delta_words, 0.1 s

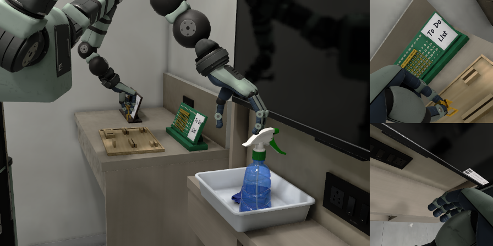R 107 208 791, -1 100 1, 94 1 -34, 61, tips 13 3 105, 17 76 105, 3 76 105, -11 76 102. L -204 368 1573, 5 100 1, -92 5 -39, 0, tips 13 -30 104, 15 -44 105, 5 -37 56, -8 -34 51. Base. Camera 507, 1 25 97, 100 -2 0

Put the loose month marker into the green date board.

R left 1 tipaway 0 open 1t501500500i500501500m500500500 L right 40 up 36 away 23 tipnear 1 tipleft 3t501489496i501509496m500500498r500500498 B500500500
